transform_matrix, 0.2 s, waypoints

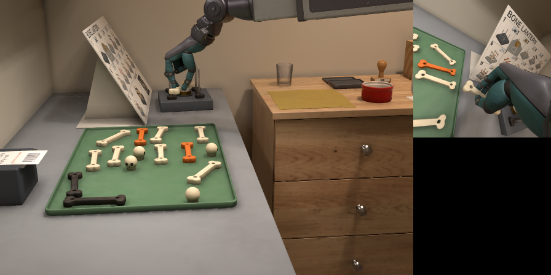R 727 -22 117, 0 1 -100, 100 3 0, 9, tips 15 36 121, 23 60 122, 6 60 123, -8 28 65, -17 31 57. Base. Camera 110 1231 431, 38 -87 -31, -92 -39 -2
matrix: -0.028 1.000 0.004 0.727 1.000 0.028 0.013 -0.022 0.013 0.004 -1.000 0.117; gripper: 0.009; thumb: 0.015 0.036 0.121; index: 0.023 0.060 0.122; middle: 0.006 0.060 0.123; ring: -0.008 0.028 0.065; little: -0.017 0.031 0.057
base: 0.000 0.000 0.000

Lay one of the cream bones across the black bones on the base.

matrix: 0.181 0.984 0.009 0.753 0.984 -0.181 0.003 -0.074 0.005 0.008 -1.000 0.146; gripper: 0.000; thumb: 0.015 0.044 0.118; index: 0.022 0.056 0.122; middle: 0.006 0.055 0.120; ring: -0.008 0.028 0.064; little: -0.016 0.031 0.057
